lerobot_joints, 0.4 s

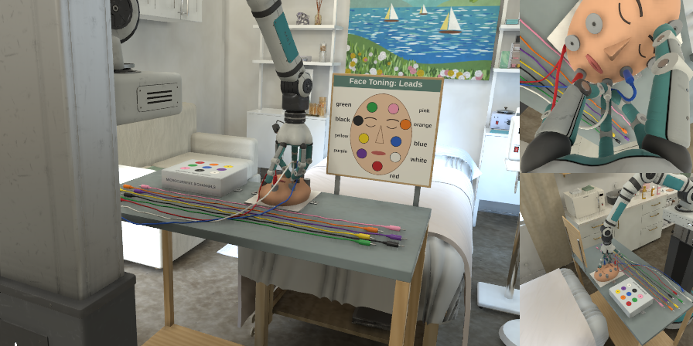R joints 18 56 89 0 35 73, 612 -176 95, 0 0 -100, -1 -100 0, 6, tips 0 -10 146, 95 -31 142, 7 11 146, -7 8 145, -95 -31 142. Torso joints 877. Base. Camera -589 -612 430, 88 40 -25, 41 -91 3
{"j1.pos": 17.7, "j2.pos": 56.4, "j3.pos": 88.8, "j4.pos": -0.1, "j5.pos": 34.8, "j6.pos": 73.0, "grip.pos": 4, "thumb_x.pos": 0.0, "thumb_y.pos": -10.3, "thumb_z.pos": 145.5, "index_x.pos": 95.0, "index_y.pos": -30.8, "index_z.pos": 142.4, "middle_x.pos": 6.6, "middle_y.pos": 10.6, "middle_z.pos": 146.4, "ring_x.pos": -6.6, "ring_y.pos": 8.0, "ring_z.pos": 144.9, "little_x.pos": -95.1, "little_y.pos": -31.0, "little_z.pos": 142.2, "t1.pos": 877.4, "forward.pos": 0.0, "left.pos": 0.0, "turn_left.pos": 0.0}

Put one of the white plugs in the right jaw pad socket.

{"j1.pos": 17.7, "j2.pos": 57.4, "j3.pos": 88.3, "j4.pos": -0.1, "j5.pos": 34.3, "j6.pos": 72.9, "grip.pos": 10, "thumb_x.pos": 0.0, "thumb_y.pos": 17.5, "thumb_z.pos": 122.8, "index_x.pos": 90.2, "index_y.pos": -29.4, "index_z.pos": 144.6, "middle_x.pos": -9.7, "middle_y.pos": -13.4, "middle_z.pos": 125.2, "ring_x.pos": 8.7, "ring_y.pos": -12.4, "ring_z.pos": 126.6, "little_x.pos": -90.3, "little_y.pos": -29.5, "little_z.pos": 144.7, "t1.pos": 877.3, "forward.pos": -0.1, "left.pos": 0.1, "turn_left.pos": 0.0}
